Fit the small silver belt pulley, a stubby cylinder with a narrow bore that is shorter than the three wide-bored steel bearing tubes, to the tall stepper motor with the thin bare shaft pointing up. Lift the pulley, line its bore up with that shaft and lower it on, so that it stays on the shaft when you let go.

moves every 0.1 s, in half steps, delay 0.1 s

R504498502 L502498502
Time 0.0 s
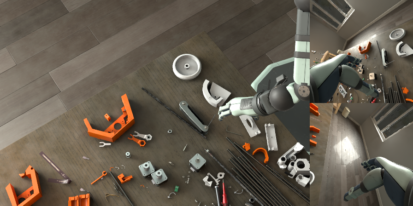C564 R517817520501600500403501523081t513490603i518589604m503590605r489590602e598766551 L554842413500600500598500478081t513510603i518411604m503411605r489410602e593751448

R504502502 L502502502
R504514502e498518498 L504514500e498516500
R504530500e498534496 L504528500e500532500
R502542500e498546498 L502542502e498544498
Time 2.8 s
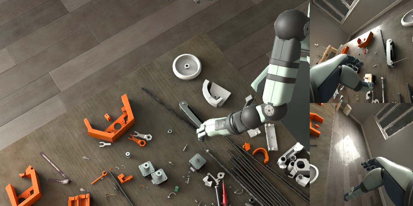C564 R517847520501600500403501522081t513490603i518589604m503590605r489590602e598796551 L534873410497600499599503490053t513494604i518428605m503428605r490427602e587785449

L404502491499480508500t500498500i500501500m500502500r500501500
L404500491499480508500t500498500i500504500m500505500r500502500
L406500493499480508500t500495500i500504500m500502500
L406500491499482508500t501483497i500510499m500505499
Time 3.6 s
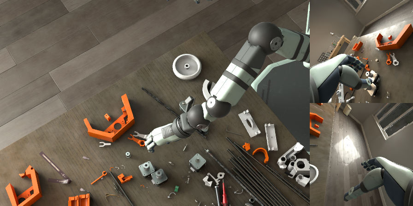C564 R517847520501600500403501523081t513490603i518589604m503590605r489590602e598796551 L492875406488599496598512518040t513486604i518434605m503433605r490432602e572799450

L412506491499486506500
L422508492
L436508494
L452508495
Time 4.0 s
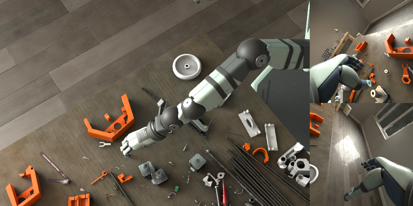C564 R517847520501600500403501522081t513490603i518589604m503590605r489590602e598796551 L473878404486599496595515526044t513489605i518432605m503433605r490432602e564811445

L470506497
R504498502 L488502501
hold
L504496502
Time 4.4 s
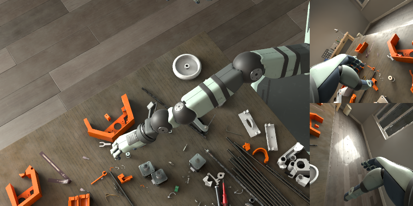C564 R517847520501600500403501522081t513490603i518589604m503590605r489590602e598796551 L467879403486599495595515526044t513489605i518432605m503433605r490432602e562820440

hold
L504502504
L505514511
L506530519
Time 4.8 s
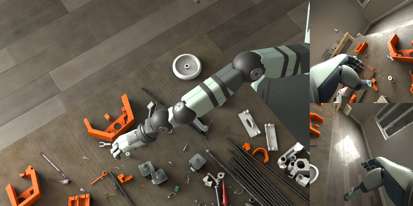C564 R517847520501600500403501523081t513490603i518589604m503590605r489590602e598796551 L467880403485599495595515526044t513489605i518432605m503433605r490432602e562820440

L505542527
L505550529
L503550526
L504544519
